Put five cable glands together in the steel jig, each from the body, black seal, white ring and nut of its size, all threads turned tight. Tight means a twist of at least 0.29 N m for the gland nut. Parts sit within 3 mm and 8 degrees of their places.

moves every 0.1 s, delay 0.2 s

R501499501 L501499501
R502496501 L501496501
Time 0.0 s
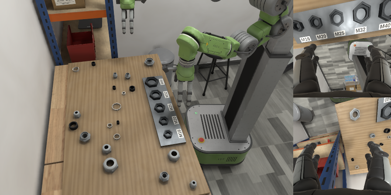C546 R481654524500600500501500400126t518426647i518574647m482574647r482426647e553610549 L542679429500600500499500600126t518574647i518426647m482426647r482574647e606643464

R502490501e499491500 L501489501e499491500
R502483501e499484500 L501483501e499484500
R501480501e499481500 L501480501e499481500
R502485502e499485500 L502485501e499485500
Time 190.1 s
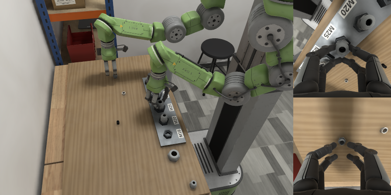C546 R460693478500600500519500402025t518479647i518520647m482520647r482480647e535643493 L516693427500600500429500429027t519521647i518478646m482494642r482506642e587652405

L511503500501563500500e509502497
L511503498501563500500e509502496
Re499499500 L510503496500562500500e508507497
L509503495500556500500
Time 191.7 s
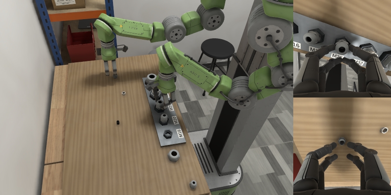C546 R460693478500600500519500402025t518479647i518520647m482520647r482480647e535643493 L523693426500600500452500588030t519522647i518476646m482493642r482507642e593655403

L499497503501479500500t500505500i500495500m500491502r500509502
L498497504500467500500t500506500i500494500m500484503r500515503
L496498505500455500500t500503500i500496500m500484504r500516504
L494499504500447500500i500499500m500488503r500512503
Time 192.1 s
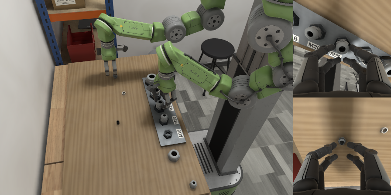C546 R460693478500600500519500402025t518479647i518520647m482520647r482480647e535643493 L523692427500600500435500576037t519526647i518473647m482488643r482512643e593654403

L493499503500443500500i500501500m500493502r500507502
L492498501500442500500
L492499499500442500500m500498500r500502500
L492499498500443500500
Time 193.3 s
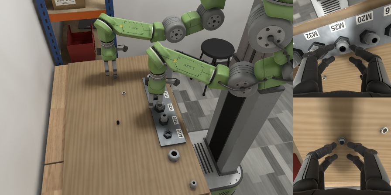C546 R460693478500600500519500402025t518479647i518520647m482520647r482480647e535643493 L515692424501600500500500400041t519528647i518471647m482472647r482528646e589639404

L506499493500443500500
L507500494500442500500
L508500495500442500500
L509499497500442500500
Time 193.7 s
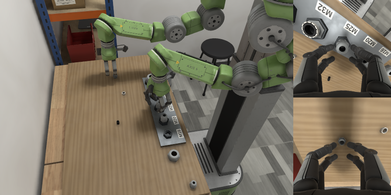C546 R460693478500600500519500402025t518479647i518520647m482520647r482480647e535643493 L517692421500600500573500432041t519528647i518471647m482472647r482528646e591638403

L510500499500442500500
L510500500500442500500
L509501502500442500500
L508501503500444500500
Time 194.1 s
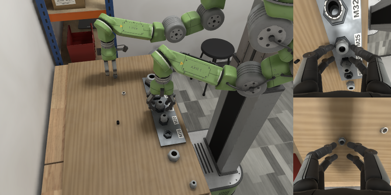C546 R460693478500600500519500402025t518479647i518520647m482520647r482480647e535643493 L520692419500600500600500509041t519528647i518471647m482472647r482528646e595638402

L507502504500450500500
L506502504500458500500t499497500i500503500m500503500r500498500
L504501504500470500500t499491500i500508500m500508500r500492500
L503500503500481500500t500488500i500512500m500512500r500488500
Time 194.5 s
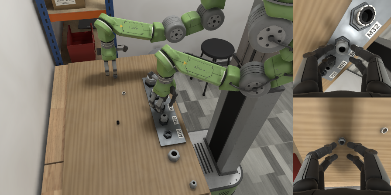C546 R460693478500600500519500402025t518479647i518520647m482520647r482480647e535643493 L523692421500600500567500575041t519528647i518471647m482472647r482528646e597637402

L502500502500491500500t500495500i500508500m500507500r500492500
Lt500496498i500507498m500505498r500496498
L501501500t500490495i500516494m500511495r500490495
L501502500t500484493i500524490m500518491r500483492
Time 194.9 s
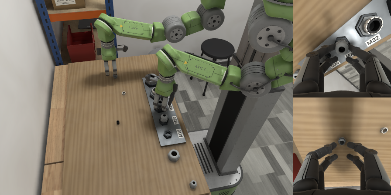C546 R460693478500600500519500402025t518479647i518520647m482520647r482480647e535643493 L524693422500600500547500588030t518522648i518476648m482482647r482518646e598637401

L500502499500505500500i500523491
L500502498500512500500t500482494i500525491m500511496r500489496
L499502497500523500500i500524491m500506498r500493498
L497502496500534500500t500483494
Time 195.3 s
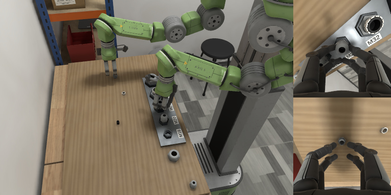C546 R460693478500600500519500402025t518479647i518520647m482520647r482480647e535643493 L523693422500600500551500586027t518521646i518478646m482494640r482507641e598638401

L495502496500545500500
L494502496500554499500
L492502497500558499500
L492502499499559500500
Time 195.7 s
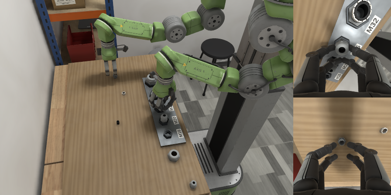C546 R461693478500600500519500402025t518479647i518520647m482520647r482480647e535643493 L522693420500600501587500550027t518521646i518478646m482494641r482506642e597640402

L492502501499558501500
L492502503500559500500
L493502505500559500500
L494502506500558500500
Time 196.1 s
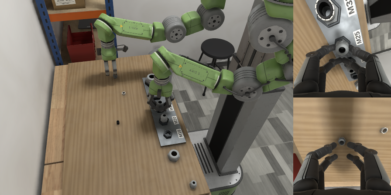C546 R460693478500600500519500402025t518479647i518520647m482520647r482480647e535643493 L518693419500600500595500470027t518521646i518478646m482494641r482506642e593644403

L495502508500558500500
L497502509500559500500
L499502510500559501500
L501502510500558501500
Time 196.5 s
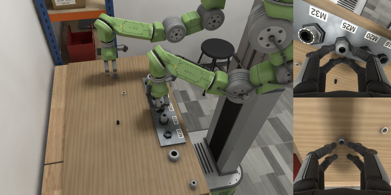C546 R460693478500600500519500402025t518479647i518520647m482520647r482480647e535643493 L516693422501600500542500409027t518521646i518478646m482494641r482506642e589647404

L503502510500558500500
L504502510500559500500
L506502508500559500500
L508502507500559500500e504504499
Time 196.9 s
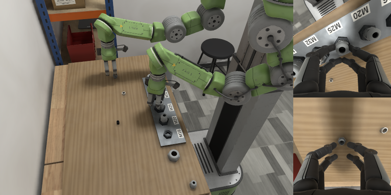C546 R460693478500600500519500402025t518479647i518520647m482520647r482480647e535643493 L515693425500600500462500408027t518521646i518478646m482494641r482506642e587651405

L509502505501559500500e506501498
L510503504501558500500e508501498
L510503502500558500500e508501497
L511503500500559500500e509501497
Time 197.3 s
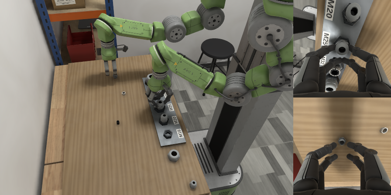C546 R460693478500600500519500402025t518479647i518520647m482520647r482480647e535642493 L518693428500600500406500466027t518521646i518478646m482494641r482506642e588652405

L510503498501559500500e509503497
L509503496501557500500
L508502496500551499500
L506503496500543499500
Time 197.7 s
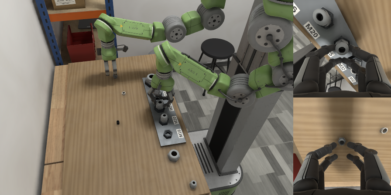C546 R460693478500600500519500402025t518479647i518520647m482520647r482480647e535642493 L522693428499600500411499546027t518521646i518478646m482494641r482506642e591652403

L505503496500531500500
L504502497500520500500
L502503499500510499500
L502503499500504499500
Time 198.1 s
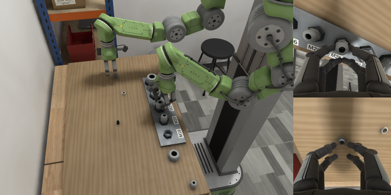C546 R460693478500600500519500402025t518479647i518520647m482520647r482480647e535642493 L523693426499600500447499585027t518521646i518478646m482494641r482506642e593655403

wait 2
L501502500t500485495i500521493r500494498
L502501500t500494498i500509498m500502499r500498499
L502500500t500501500i500500501m500499500r500501500
L501500500t500501500i500499500m500499500
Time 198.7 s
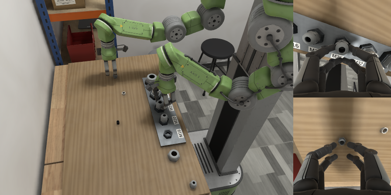C546 R460693478500600500519500402025t518479647i518520647m482520647r482480647e535642493 L523693426499600500452500588027t518521646i518478646m482494641r482506642e593655403

L501499500500496500500t500501500i500498500m500498500r500502500
L501498501500490500500t500502500i500498499m500498500r500502500
L499497503500479500500t500504500i500496500m500495501r500505501
L498497504500467500500t500507500i500494500m500485503r500515503
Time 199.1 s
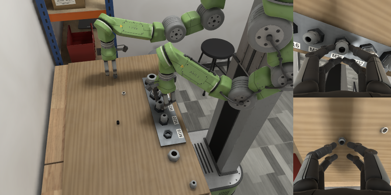C546 R460693478500600500519500402025t518479647i518520647m482520647r482480647e535642493 L523693426500600500451500587032t518523647i518475647m482493641r482508642e593655403

L496498504500455500500t500504500i500496500m500484504r500516504
L494499504500447500500i500499500m500486504r500514503
L492499503500443500500i500501500m500492502r500508502
L492498502500443500500m500495501
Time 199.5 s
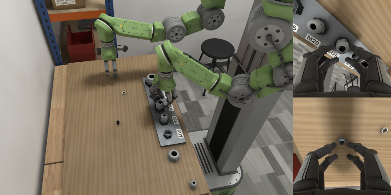C546 R460693478500600500519500402025t518479647i518520647m482520647r482480647e535642493 L522692427500600500418500558042t518529647i518471647m482481644r482520645e592652403

L492499500500443501500
L493499498500442501500r500501500
L494499496500442500500r500501500
L495499494500443500500e496492501
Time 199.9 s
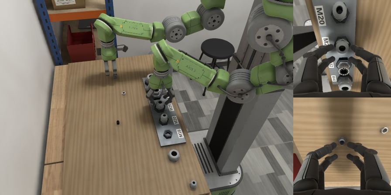C546 R460693478500600500519500402025t518479647i518520647m482520647r482480647e535642493 L519692428500600500402500479042t518529647i518471647m482473646r482527646e590647404

L495500493500443500500e498495500
L496500493500443501500e498498500
L498499492500443501500e500500500
L500499491500442500500e501502499
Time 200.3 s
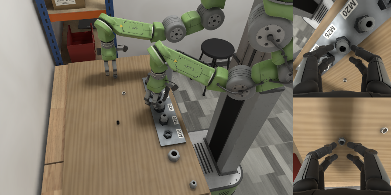C546 R460693478500600500519500402025t518479647i518520647m482520647r482480647e535642493 L516692426501600500449500414041t518529647i518471647m482472646r482528646e588643404

L502499491500442500500e502499499
L504500492500443500500e504500499
L506500493500442500500e505501498
L507500493500442500500e506501498
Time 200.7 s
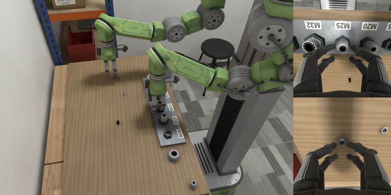C546 R460693478500600500519500402025t518479647i518520647m482520647r482480647e535642493 L515692423500600500529500404041t518529647i518471647m482472646r482528646e589643404

L508499495500442500500e507500498
L509500496500442500500e507500498
L510500498500442500500e507500498
L510500500500443500500e507501498
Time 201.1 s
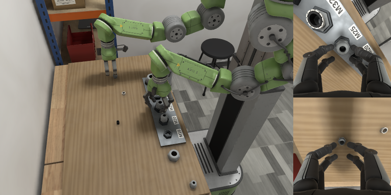C546 R460693478500600500519500402025t518479647i518520647m482520647r482480647e535642493 L518692420500600500590500457041t518529647i518471647m482472646r482528646e592643403

L509500502500443500500e506502498
L509501503500444500500e505500498
L507502504500450500500e504501499
L506502505500458500500t500497500i500503500m500502500r500497500e502500499
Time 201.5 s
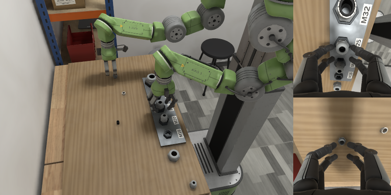C546 R460693478500600500519500402025t518479647i518520647m482520647r482480647e535642493 L521692420500600500593500537041t518529647i518471647m482472646r482528646e595644402

L504501504500470500500t500492500i500508500m500508500r500492500e501502500
Re499499500 L503500502500481500500t500488500i500512500m500511500r500488500e500504500
L502501501500491500500t500492500i500508500m500508500r500492500
Lt500497498i500506497m500504498r500495498
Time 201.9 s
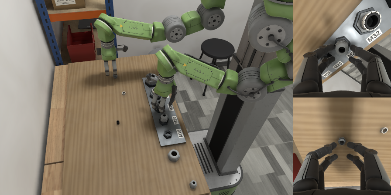C546 R460693478500600500519500402025t518479647i518520647m482520647r482480647e535642493 L523693421500600500555500583036t518526647i518474647m482474646r482525646e597644402

Lt500491496i500515494m500510496r500490495
L501502500t500485493i500524490m500517492r500483492
L501502499500505500500i500523491
L500502498500512500500t500483494i500525491m500511496r500489496
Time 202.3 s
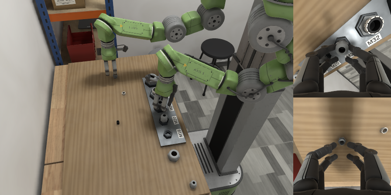C546 R460693478500600500519500402025t518479647i518520647m482520647r482480647e535642493 L524693422500600500548500588029t518522646i518477646m482484645r482515645e597645402

L499502497500524500500
L497502496500536500500
L495502495500549499500
L493502496500557499500
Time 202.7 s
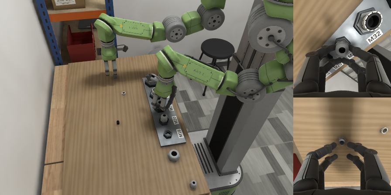C546 R461693478500600500519500402025t518479647i518520647m482520647r482480647e535642493 L523693421499600500562500578027t518521646i518478646m482494641r482506641e597646402

L492502498500561500500
L492502499500561500500
L492502501499562500500
L492502503499562500500
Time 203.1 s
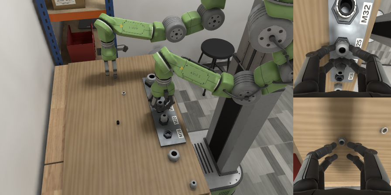C546 R460693478500600500519500402025t518479647i518520647m482520647r482480647e535642493 L520694419500600501599500514027t518521646i518478646m482494641r482506641e593649403

R501501500 L493502505500562500500
R501504500 L494502507500562500500e491503502
R501507500 L496502508500562501500e494499502
R501509500 L498502509500560501500
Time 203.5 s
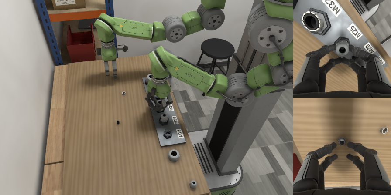C546 R460693478500600500519500402025t518479647i518520647m482520647r482480647e535642493 L517694421500600500574500433027t518521646i518478646m482494641r482506641e589652404

R501508500 L499502508500554500500
R501506500 L501502507500545500500e498503501
L501502505500532501500e500500500
L502502504500521501500
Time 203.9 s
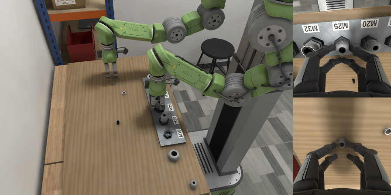C546 R461697478500600500519500402025t518479647i518520647m482520647r482480647e536644493 L515694424501600500501500400027t518521646i518478646m482494641r482506641e586653405

L501502502500511500500
hold
hold
hold
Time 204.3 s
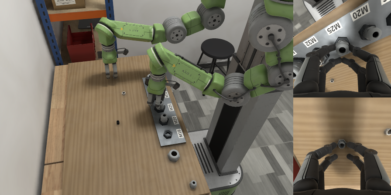C546 R461697478500600500519500402025t518479647i518520647m482520647r482480647e536644493 L515694425500600500468500405027t519521646i518478646m482494641r482506641e586653405

hold
R500500500
hold
R500500501
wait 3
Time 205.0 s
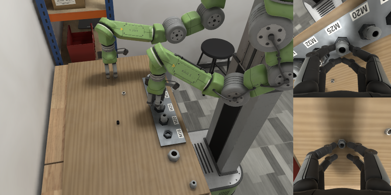C546 R461697478500600500519500402025t518479647i518520647m482520647r482480647e536644493 L515694425501600500468500405027t519521646i518478646m482494641r482506641e586653405

L501503501500502501500t500474489i500535483m500518490r500482490
L501504501500504501500t500466482i500545473m500527481r500473481
L501504502501508500500i500546473m500528481r500472481
L502504502501511500500t500465481i500547472m500528480r500472480
L502505503500515500500m500528481
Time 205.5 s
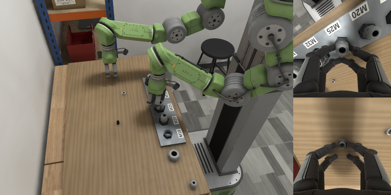C546 R461697478500600500519500402025t518479647i518520647m482520647r482480647e536644493 L515694425500600499466499406026t519521646i518479646m482495641r482505641e586653405

L502505503500519500500
L503505503500521500500e503502499
Re499503500 L503505503501521500500e504501499
L504505503501521500500
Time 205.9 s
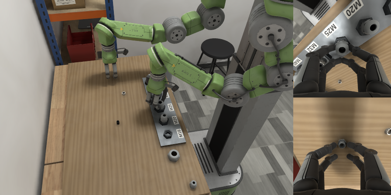C546 R461697478500600500519500402025t518479647i518520647m482520647r482480647e536644493 L516694426500600499451499413026t520520645i518478645m482495641r482504641e586654405

L505505502500521500500
L500500499500496500500
R501500500 Lt495466482i502548471
Li502548471
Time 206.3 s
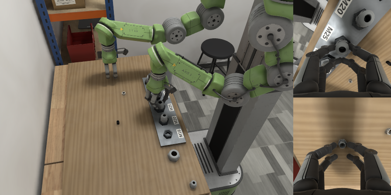C546 R460697478500600500519500402025t518479647i518520647m482520647r482480647e536645493 L516694427500600499428500430027t523521645i518478646m482495641r482504641e587653405

Li502548471
Li502548471
Rt500505500i500496500m500496500r500504500 L500500501t498476490i502535485m500520489r500481489
R501501500t500506500i500495500m500495500r500505500 Lt500494498i501509498m500505498r500495498
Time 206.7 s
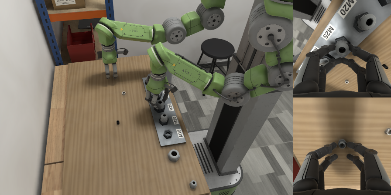C546 R461698478500600500519500402025t518479647i518520647m482520647r482480647e536645493 L516694426500600500437500422027t520520646i518478646m482495641r482504641e586653405

Rt500506500i500495500m500494500r500505500 L500499501t500501500i500500501m500499500r500501500
Rt500506500i500495500m500494500r500505500 Lt500501500i500499500r500501500
Ri500495500m500495500r500505500 L500499501t499502500i500499500m500499500r500501500
Rt500503498i500495498m500496498r500504498 Lt499502500i500499500m500498500r500501500
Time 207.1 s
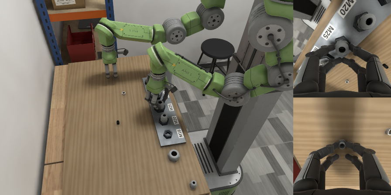C546 R461698478500600500519500402016t518485647i518516647m482515647r482484647e536645493 L516694427500600500436500423031t521522646i518476647m482493642r482506642e586652405

Rt500506497i500490496m500493497r500507497 L501497500t499506500i500495499m500489502r500511502e501496500
L501494500t499507500i500494499m500484503r500516503
R501499500t500507497i500490496m500495498r500505498 L501489500t499505500i500496499m500484504r500517504
R501496499i500491497 L501483500t499500500i500499500m500489503r500512503
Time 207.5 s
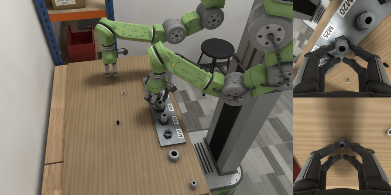C546 R461698478500600500519500402013t518486647i518515647m482508645r482490645e536644493 L516693427500600500435500424039t520527646i518473647m482487643r482512643e586652405

R501490499 L500479499i500502500m500494502r500507502
R501480499 L498484495m500497501r500504501
R503471498 L494491488m500498500
R506467491500499500500 L487496477
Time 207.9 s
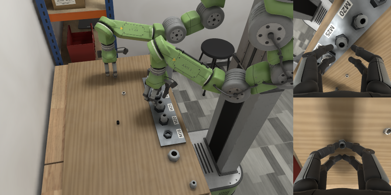C546 R461695478500600500519500402012t518487646i518515647m482506644r482492644e536644493 L515686426500600500435500424042t519529646i518471646m482474646r482526646e586648405

R512470483500497499500 L479498466m500499500r500501500
R520479471500496499500 L473499455
R526489460500495500500 L472498449
R531495453500494500500 L474497446
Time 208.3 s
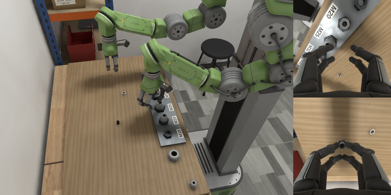C546 R464683473500600500521500402012t518487646i518515647m482506644r482492644e536639491 L509685416501600500435501424041t519529646i518472646m482472646r482528646e582646405

R535498449500493500500 L478498445
R536499448500493499500 L484498446
R536500447500492499500 L491497448
R535500447499492499500 L499497450
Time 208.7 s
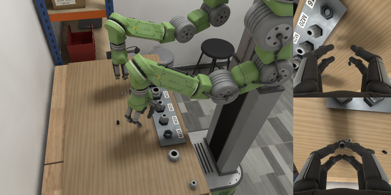C546 R477681454499600500530501405012t518487646i518515647m482506644r482492644e544639487 L498684393501600501435501424041t519529646i518472646m482472646r482528646e572646401

R536500447499493500500 L507498451499500501500
R536499448499493500500 L515498453
R536499448499493499500 L523497455
R536499448499493499500 L531497457
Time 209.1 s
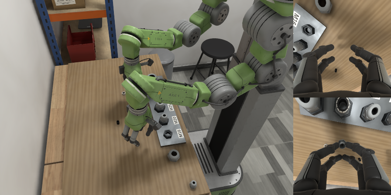C546 R492681432499600501540501408012t518487646i518515647m482506644r482492644e548640480 L499684372500600501435501424041t519529646i518472646m482472646r482528646e568646396

R536499448499493500500 L538498458
R535500449499493500500 L544498459
R534500450499493500500 L548497461
R533501451499493500500 L550497463
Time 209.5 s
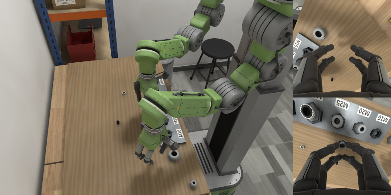C546 R507681410499600500549501413012t518487646i518515647m482506644r482492644e551640471 L512683354500600500435500424041t519529646i518472646m482472646r482528646e573647392

R530503456499493500500 L548498468500500500500
R523508467499495499500 L539498475
R516513478499497499500 L528499483
R508516489499498500500 L516502492
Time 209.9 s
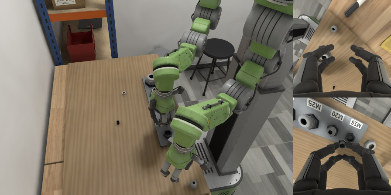C546 R520682390499600501558501418012t518487646i518515647m482506644r482492644e553639459 L532682339499600501435500424041t519529646i518472646m482472646r482528646e581648392

R503514497 L507504498
R501509500 L502504501
R501505501 L500503501
L501502501
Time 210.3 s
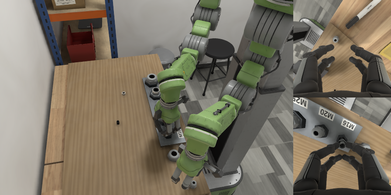C546 R523689385500600501559501420012t518487646i518515647m482506644r482492644e554641455 L538683335499600501435500424041t519529646i518472646m482472646r482528646e583648392

hold
Rt501506498i500490496 L501499501
hold
hold
